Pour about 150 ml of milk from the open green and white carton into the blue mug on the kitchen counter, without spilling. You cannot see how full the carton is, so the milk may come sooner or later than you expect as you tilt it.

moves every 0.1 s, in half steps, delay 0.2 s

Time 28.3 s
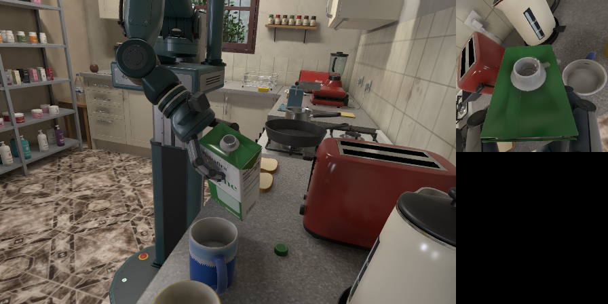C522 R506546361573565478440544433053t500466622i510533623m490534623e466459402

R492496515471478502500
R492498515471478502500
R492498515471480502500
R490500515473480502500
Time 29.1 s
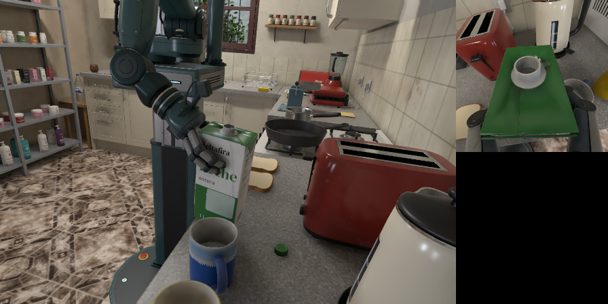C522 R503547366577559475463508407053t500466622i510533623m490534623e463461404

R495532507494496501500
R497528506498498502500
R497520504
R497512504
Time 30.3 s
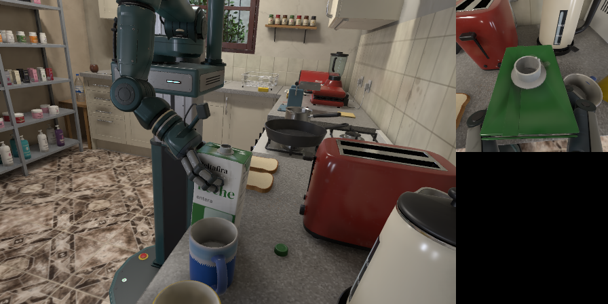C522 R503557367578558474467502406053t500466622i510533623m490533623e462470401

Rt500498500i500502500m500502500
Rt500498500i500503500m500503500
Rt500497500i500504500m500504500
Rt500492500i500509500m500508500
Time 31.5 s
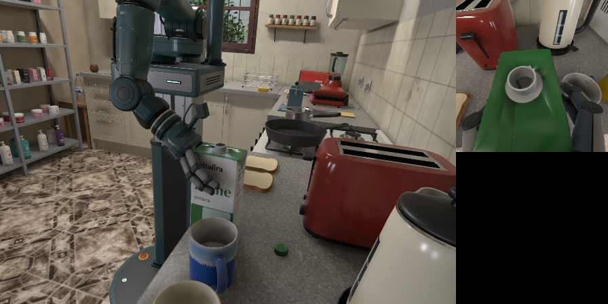C522 R501556367577558474467502406076t500455622i510547623m490544623e460469401

R440460522t500487500i500511500m500514500
R428450524t500483500i500515500m500517500
R428440524t500487500i500512500
R434436523m500507500
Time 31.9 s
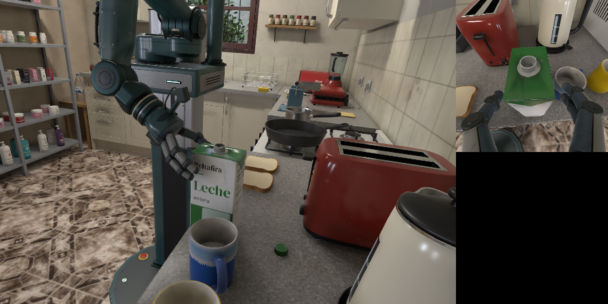C522 R489548371577558474467501406098t500444622i510556623m490556624e452461405

R449442519t500497500i500502500
R461452517t500499500m500501500
R472464512
R481474509
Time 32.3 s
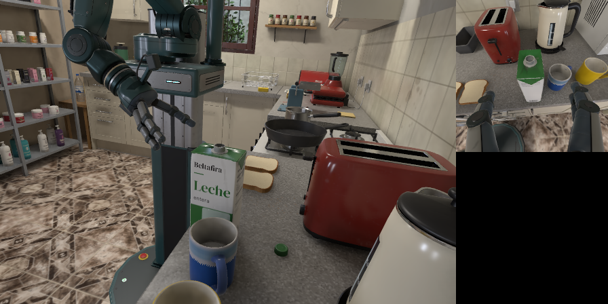C522 R478536375577558474467501406106t500436622i510563623m490563623e445451412

R487486504
hold
hold
hold
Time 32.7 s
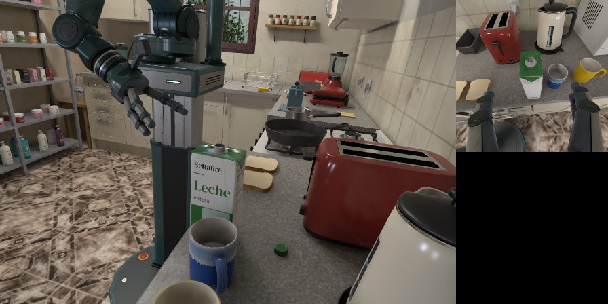C522 R475533376577558474467502406106t500436622i510563623m490563623e444449414

hold
hold
R498498502
hold
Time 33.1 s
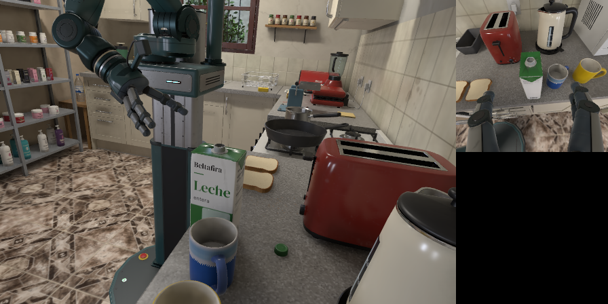C522 R475533376577558474467502406106t500436622i510563623m490563623e444449414

hold
hold
hold
hold
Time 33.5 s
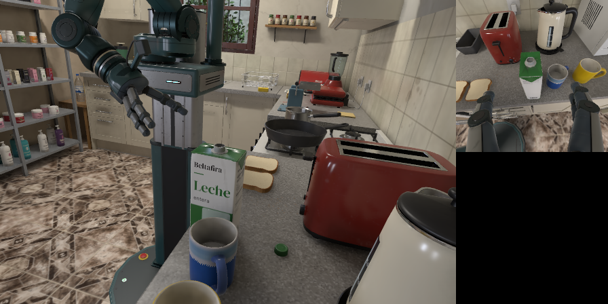C522 R475533376577558474467502406106t500436622i510563623m490563623e444449414

hold
hold
hold
hold
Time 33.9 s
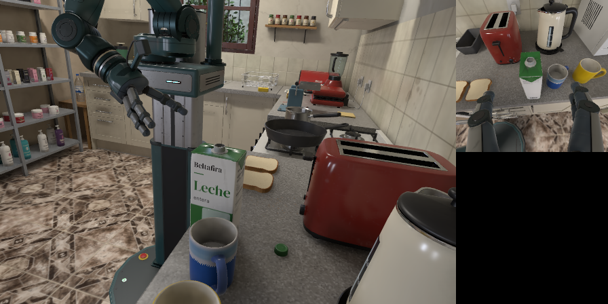C522 R475533376577558474467502406106t500436622i510563623m490563623e444449414

hold
hold
hold
hold
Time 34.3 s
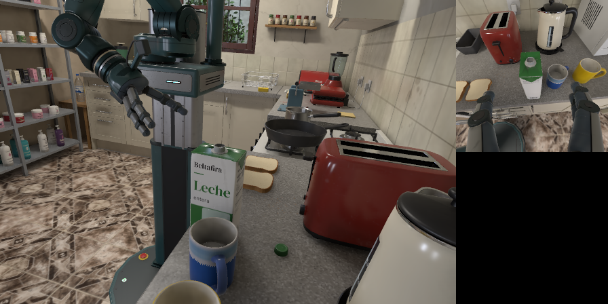C522 R475533376577558474467502406106t500436622i510563623m490563623e444449414

hold
hold
hold
hold
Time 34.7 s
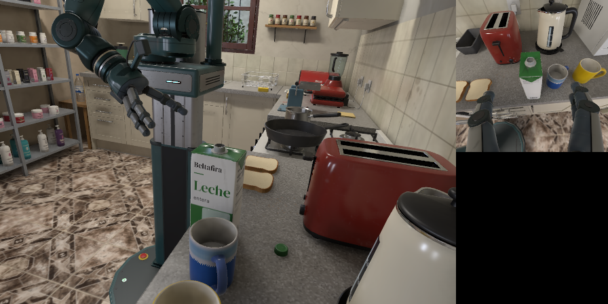C522 R475533376577558474467502406106t500436622i510563623m490563623e444449414

done
